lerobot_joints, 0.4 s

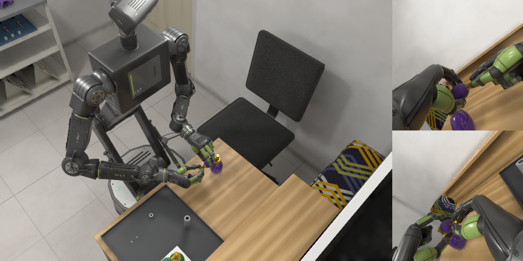R joints 6 35 -40 104 5 4 114, 448 -38 106, 19 98 -3, 98 -19 0, 5, tips 14 38 123, 23 57 124, 5 59 124, -10 43 56, -22 42 50. L joints 0 10 -48 115 -64 -51 65, 451 13 106, 76 -4 -65, -65 5 -76, 30, tips 14 -25 124, 24 -70 125, 6 -70 125, -10 -42 56, -22 -41 51. Torso joints 445. Base. Camera 945 -609 1332, -42 45 -79, 72 70 2
{"right_j1.pos": 5.7, "right_j2.pos": 35.0, "right_j3.pos": -39.9, "right_j4.pos": 104.2, "right_j5.pos": 5.1, "right_j6.pos": 3.5, "right_j7.pos": 113.8, "right_grip.pos": 5, "right_thumb_x.pos": 14.5, "right_thumb_y.pos": 38.1, "right_thumb_z.pos": 123.3, "right_index_x.pos": 23.0, "right_index_y.pos": 57.2, "right_index_z.pos": 124.2, "right_middle_x.pos": 5.0, "right_middle_y.pos": 58.8, "right_middle_z.pos": 124.3, "right_ring_x.pos": -10.1, "right_ring_y.pos": 43.3, "right_ring_z.pos": 55.8, "right_little_x.pos": -21.9, "right_little_y.pos": 41.7, "right_little_z.pos": 50.5, "left_j1.pos": -0.1, "left_j2.pos": 10.4, "left_j3.pos": -48.1, "left_j4.pos": 114.7, "left_j5.pos": -63.7, "left_j6.pos": -50.6, "left_j7.pos": 64.7, "left_grip.pos": 31, "left_thumb_x.pos": 14.5, "left_thumb_y.pos": -25.2, "left_thumb_z.pos": 124.2, "left_index_x.pos": 24.1, "left_index_y.pos": -70.1, "left_index_z.pos": 125.3, "left_middle_x.pos": 6.1, "left_middle_y.pos": -69.8, "left_middle_z.pos": 124.7, "left_ring_x.pos": -10.5, "left_ring_y.pos": -42.0, "left_ring_z.pos": 56.4, "left_little_x.pos": -21.9, "left_little_y.pos": -41.3, "left_little_z.pos": 50.8, "t1.pos": 445.1, "forward.pos": 0.0, "left.pos": 0.0, "turn_left.pos": 0.0}

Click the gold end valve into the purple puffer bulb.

{"right_j1.pos": 6.5, "right_j2.pos": 33.9, "right_j3.pos": -40.8, "right_j4.pos": 103.8, "right_j5.pos": 4.9, "right_j6.pos": 2.9, "right_j7.pos": 113.5, "right_grip.pos": 0, "right_thumb_x.pos": 16.4, "right_thumb_y.pos": 61.2, "right_thumb_z.pos": 113.3, "right_index_x.pos": 21.2, "right_index_y.pos": 47.2, "right_index_z.pos": 120.2, "right_middle_x.pos": 4.9, "right_middle_y.pos": 45.1, "right_middle_z.pos": 117.4, "right_ring_x.pos": -10.2, "right_ring_y.pos": 43.2, "right_ring_z.pos": 55.4, "right_little_x.pos": -21.5, "right_little_y.pos": 41.7, "right_little_z.pos": 50.5, "left_j1.pos": -0.1, "left_j2.pos": 9.5, "left_j3.pos": -48.6, "left_j4.pos": 114.2, "left_j5.pos": -64.3, "left_j6.pos": -50.7, "left_j7.pos": 64.5, "left_grip.pos": 16, "left_thumb_x.pos": 19.0, "left_thumb_y.pos": -58.7, "left_thumb_z.pos": 111.6, "left_index_x.pos": 21.9, "left_index_y.pos": -51.9, "left_index_z.pos": 120.1, "left_middle_x.pos": 5.9, "left_middle_y.pos": -54.6, "left_middle_z.pos": 119.5, "left_ring_x.pos": -10.7, "left_ring_y.pos": -42.2, "left_ring_z.pos": 56.3, "left_little_x.pos": -21.2, "left_little_y.pos": -40.5, "left_little_z.pos": 51.3, "t1.pos": 445.1, "forward.pos": 0.0, "left.pos": -0.2, "turn_left.pos": 0.0}
